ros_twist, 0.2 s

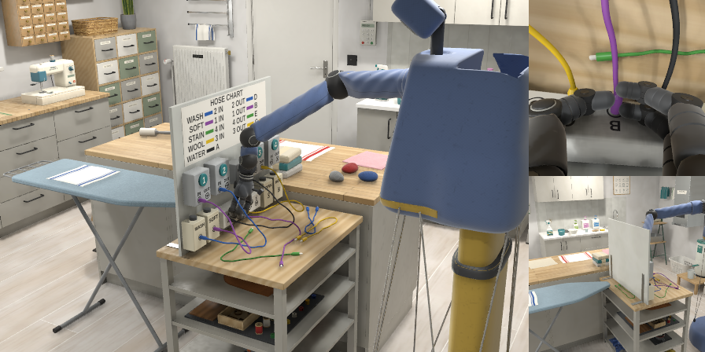R 910 -188 78, 17 2 -98, -7 100 1, 2, tips 0 -14 159, 15 8 160, -15 14 161. Base. Camera -516 1993 1134, 49 -81 -32, -86 -51 -2

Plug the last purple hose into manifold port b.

twist: {linear: {x: 0.013, y: -0.002, z: -0.002}, angular: {x: 0.00, y: 0.00, z: 0.00}}
gripper: {position: 0.000}
thumb: {thumb_x: 0.000, thumb_y: 0.000, thumb_z: 0.000}
index: {index_x: 0.000, index_y: 0.000, index_z: 0.000}
middle: {middle_x: 0.000, middle_y: 0.000, middle_z: 0.000}
cmd_vel: {linear: {x: 0.000, y: 0.000}, angular: {z: 0.00}}
